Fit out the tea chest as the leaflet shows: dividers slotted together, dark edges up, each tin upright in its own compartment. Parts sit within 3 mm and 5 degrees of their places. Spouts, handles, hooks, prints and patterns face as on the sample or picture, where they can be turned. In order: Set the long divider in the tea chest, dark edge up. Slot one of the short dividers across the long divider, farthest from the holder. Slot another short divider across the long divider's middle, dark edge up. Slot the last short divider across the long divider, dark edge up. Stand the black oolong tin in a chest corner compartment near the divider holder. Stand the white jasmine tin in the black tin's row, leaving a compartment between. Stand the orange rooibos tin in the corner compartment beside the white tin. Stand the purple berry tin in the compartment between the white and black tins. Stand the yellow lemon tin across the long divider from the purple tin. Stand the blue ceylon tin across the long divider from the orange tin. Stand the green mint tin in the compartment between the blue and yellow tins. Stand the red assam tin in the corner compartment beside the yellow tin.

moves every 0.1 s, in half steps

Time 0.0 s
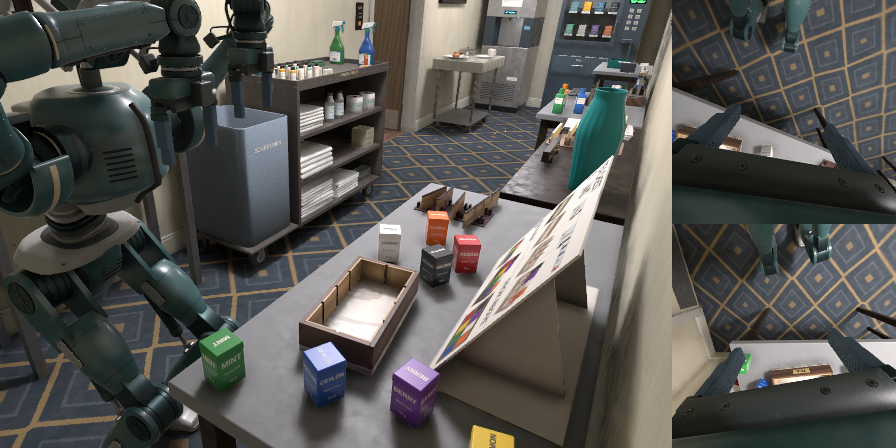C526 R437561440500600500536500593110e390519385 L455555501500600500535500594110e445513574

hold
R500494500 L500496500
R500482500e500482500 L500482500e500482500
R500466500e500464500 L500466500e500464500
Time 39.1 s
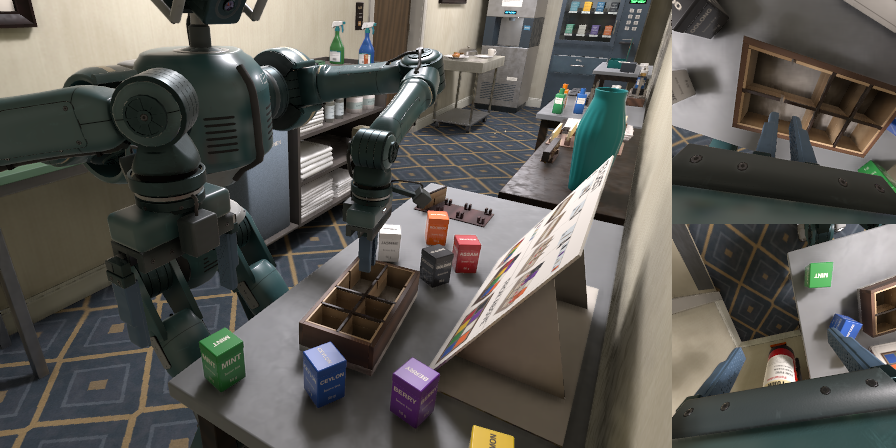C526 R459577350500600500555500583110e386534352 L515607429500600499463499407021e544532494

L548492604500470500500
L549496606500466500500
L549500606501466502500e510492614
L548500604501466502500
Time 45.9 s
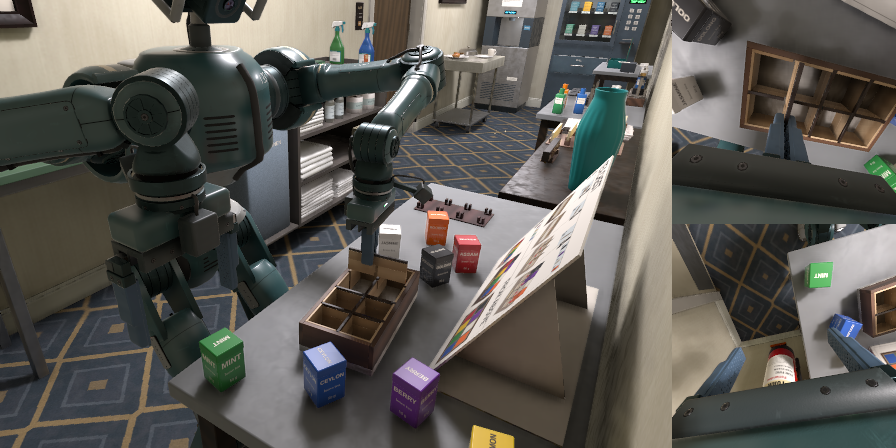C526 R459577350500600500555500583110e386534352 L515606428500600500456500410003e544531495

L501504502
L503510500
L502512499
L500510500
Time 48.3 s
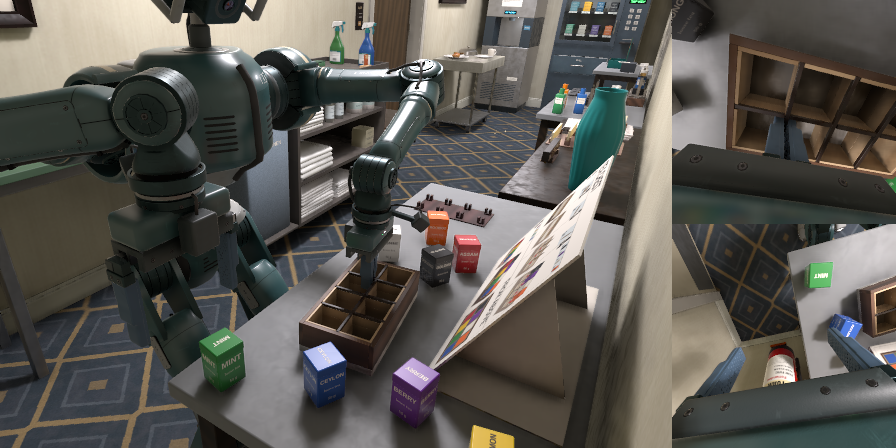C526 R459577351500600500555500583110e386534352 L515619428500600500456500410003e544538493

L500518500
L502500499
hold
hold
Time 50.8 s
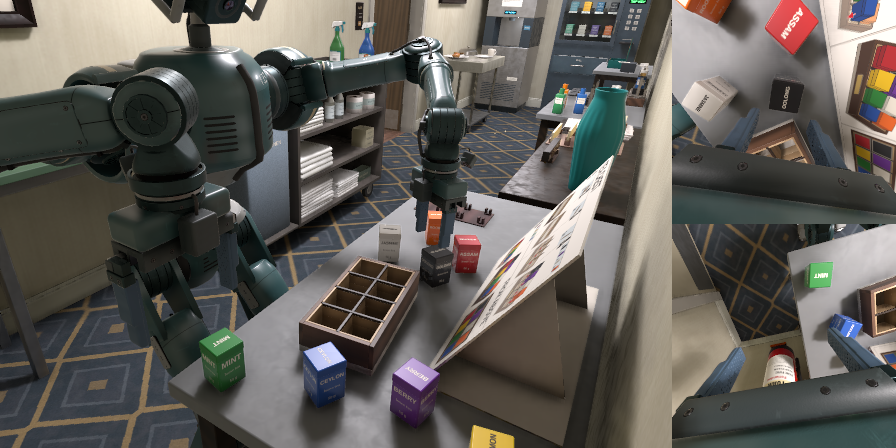C526 R459577350500600500555500583110e386534352 L548603447500600499545499410064e548529519

L533510518500490500500
L516508508
L507504502
hold
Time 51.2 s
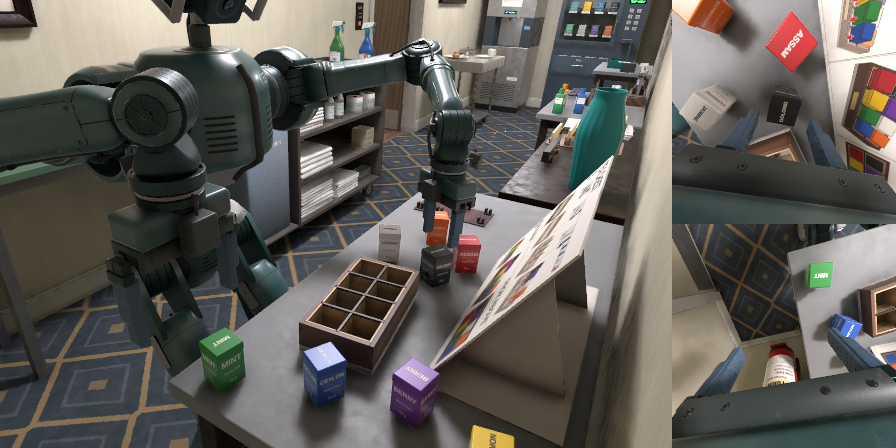C526 R459577350500600500555500583110e386534352 L551604448500600499547499411064e548530522

hold
L498516501
L498530501
L500534500500498500500
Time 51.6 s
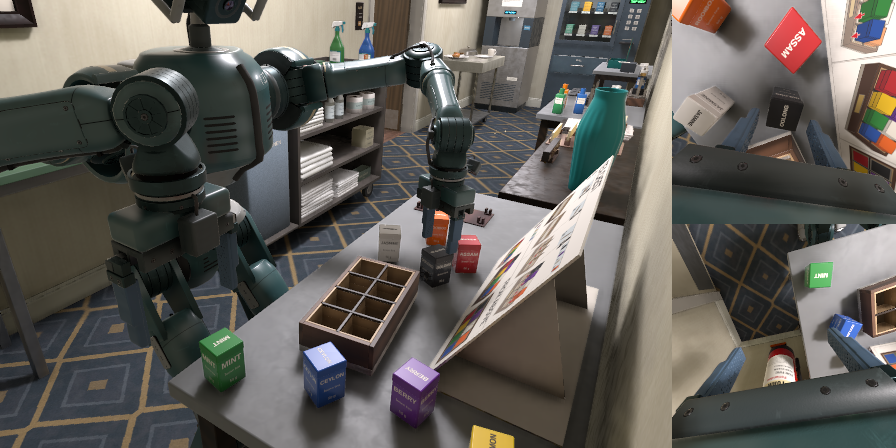C526 R459577350500600500555500583110e386534352 L551608448500600499546499411064e549531521

L500532500
L500526500
L500520500500500500478
L500510500
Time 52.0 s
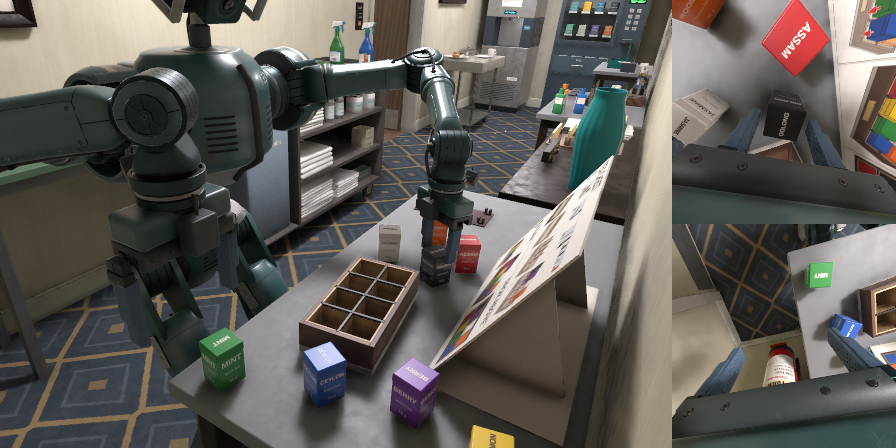C526 R459577350500600500555500583110e386534352 L551613448500600499547499412057e549534521

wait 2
L500500500
hold
L500498500500500500495
L500484500
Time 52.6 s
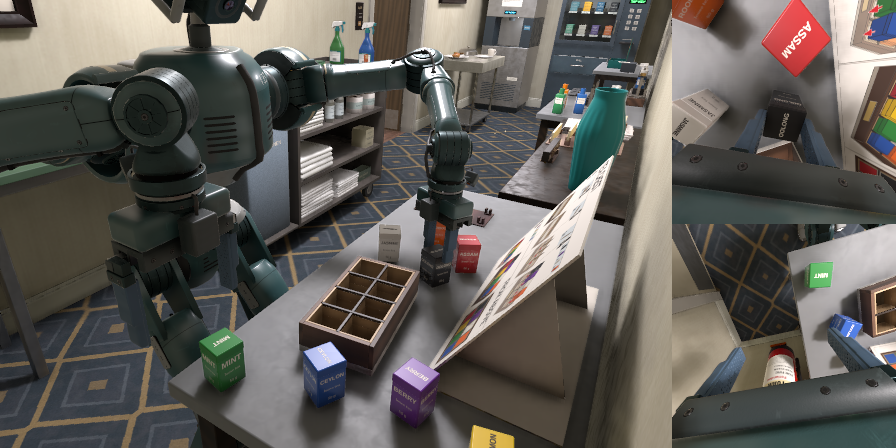C526 R459577350500600500555500583110e386534352 L551613448500600499547499412046e549534521

L499468498500504500500
L498458497500522500500
L498456497500542500500
L496460498500556500500
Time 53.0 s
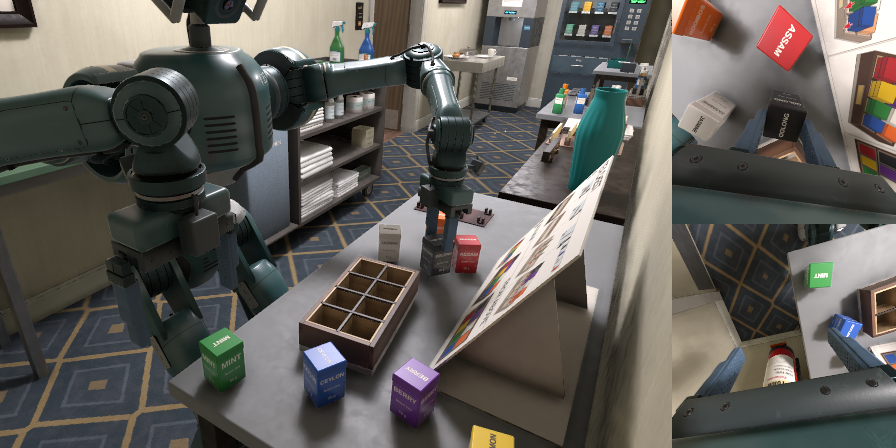C526 R459577350500600500555500583110e386534352 L551606448500600499532499405046e549532522

L495464496502564499500
L492468493502568499500
L488468491500568500500e497486492
L486472491501568502500e497486492
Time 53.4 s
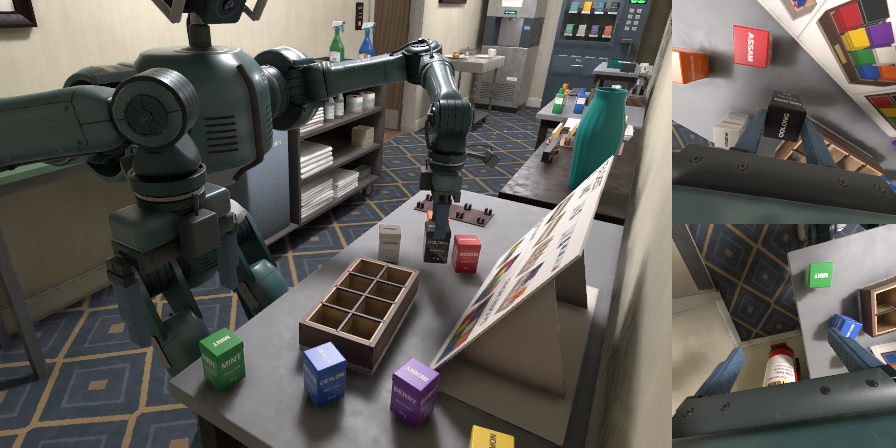C526 R459577350500600500555500583110e386534352 L549598447500600500484500401046e548529521

L483474488500568500500
L484476485500566500500
L481480484500566500500
L477486482500568500500
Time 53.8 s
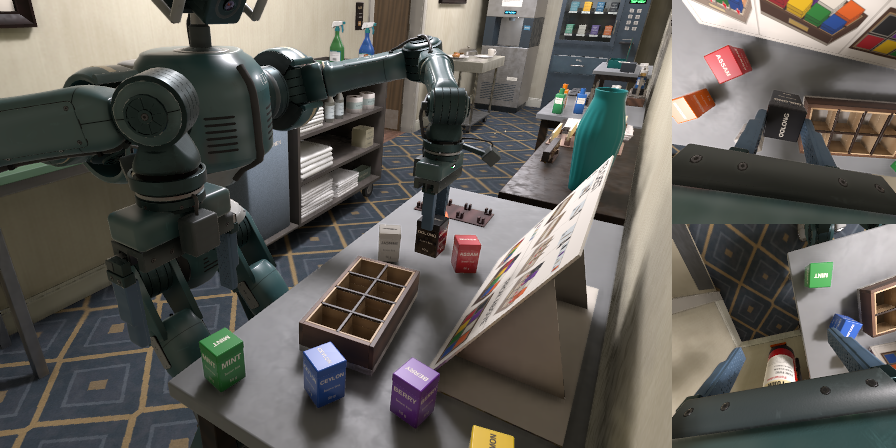C526 R459577350500600500555500583110e386534352 L545593444500600500438500422046e548528519

L476490481500568500500
L474492479500568500500
L474496479500568500500
L474498479500566500500e498498477
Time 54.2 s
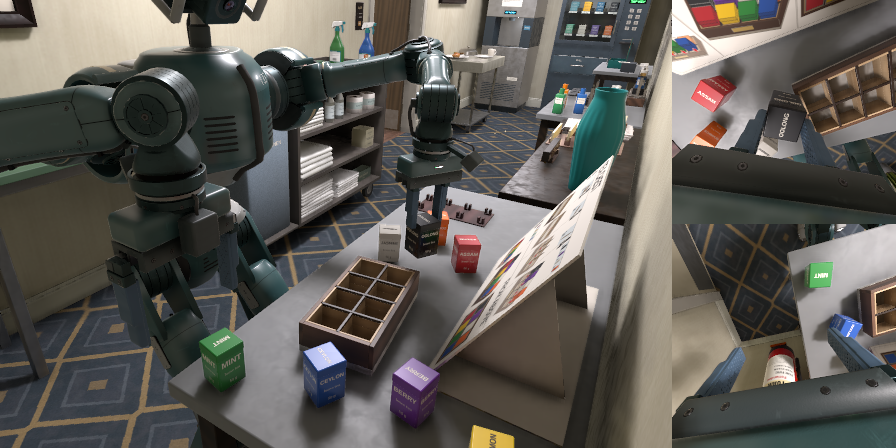C526 R459577350500600500555500583110e386534352 L540592439500600500407500462046e548529514

L474500479500566500500
L476500481500568500500
L476502481500568500500
L476504481500562500500
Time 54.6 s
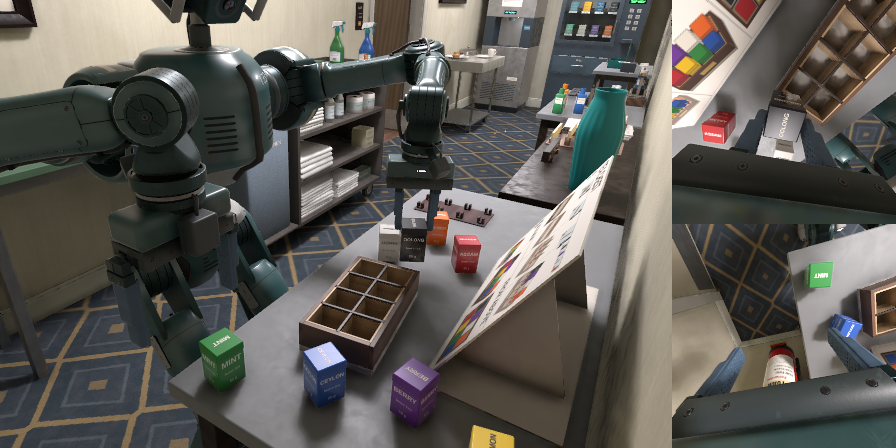C526 R459577350500600500555500583110e386534352 L534592435500600500401500512046e547529509

L474506479500554500500
L474512479500540500500
L474516479500526500500
L482518486500512500500
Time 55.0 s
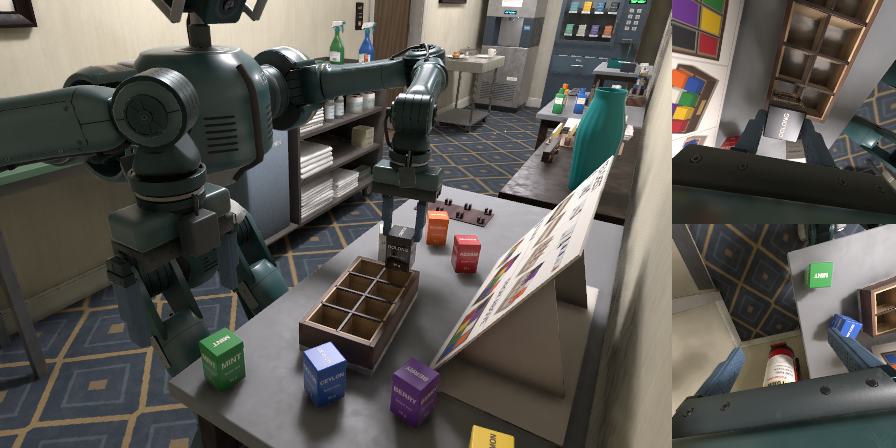C526 R459577350500600500555500583110e386534352 L529595431500600500409500542046e547531504

L491516494500504500500
L497510500
hold
hold
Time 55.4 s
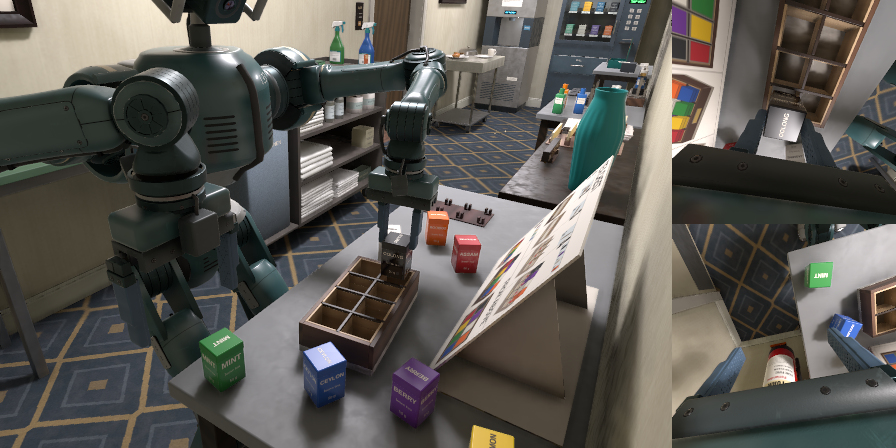C526 R459577350500600500555500583110e386534352 L528597430500600500410500544046e547533503

hold
L502510499
L503524498
L503530498
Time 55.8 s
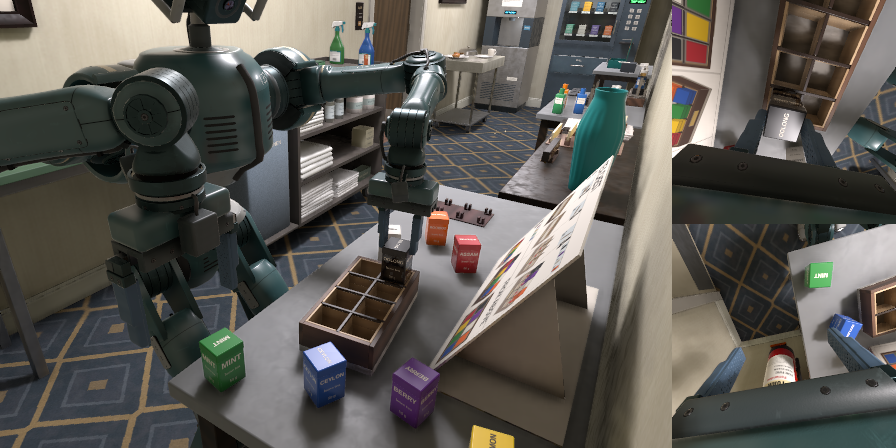C526 R459577350500600500555500583110e386534352 L528601430500600500410500544046e547534502

L502530499
L500530500
L500530500498500501500e500510497
L500526500
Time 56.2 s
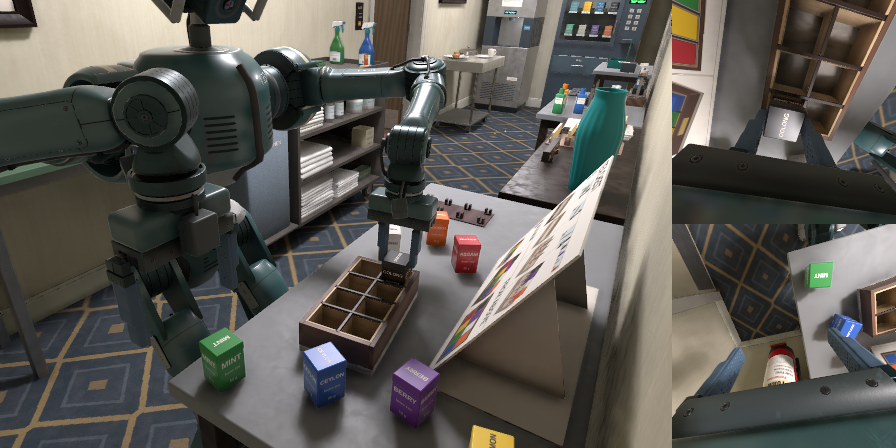C526 R459577350500600500555500583110e386534352 L528607430499600499410500544046e547537502

L500520500
L500514500
L500510500
hold
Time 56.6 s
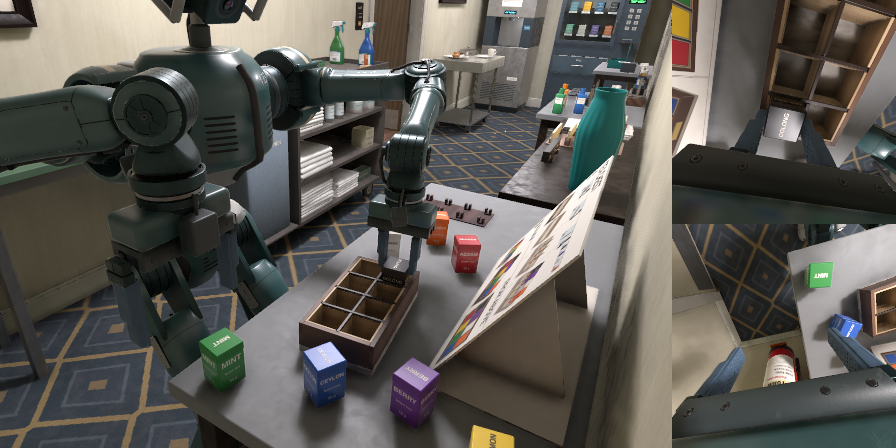C526 R459577350500600500555500583110e386534352 L528610429499600499410500544046e547538501

hold
L500500500
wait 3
L500500500500500500510
L500500500500500500507
hold
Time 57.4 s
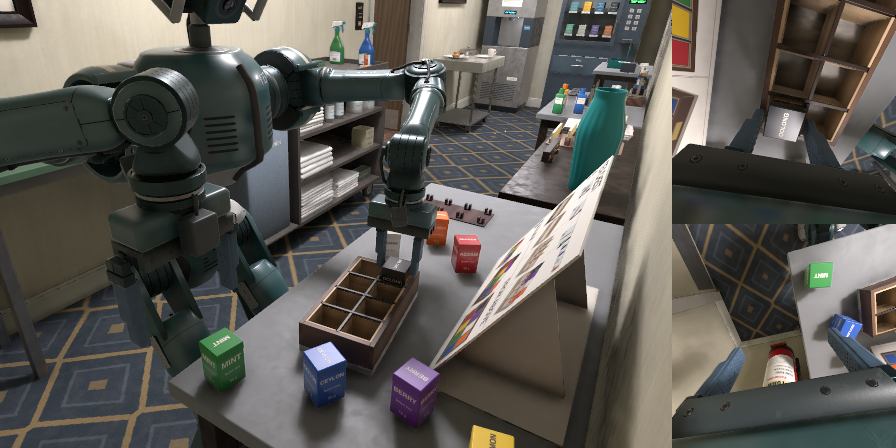C526 R459577350500600500555500583110e386534352 L528610429499600499410500544053e547538501

hold
L500496500
L500484500
L500474510500498500500
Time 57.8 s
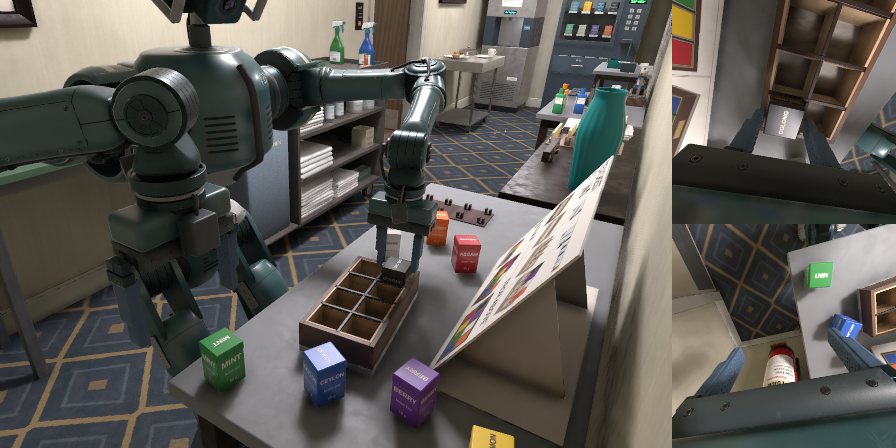C526 R459577350500600500555500583110e386534352 L528608430499600499410500544053e547538501

L501470532500494500500
L501472559500486500500
L503480588500474500500
L506488608500464500511
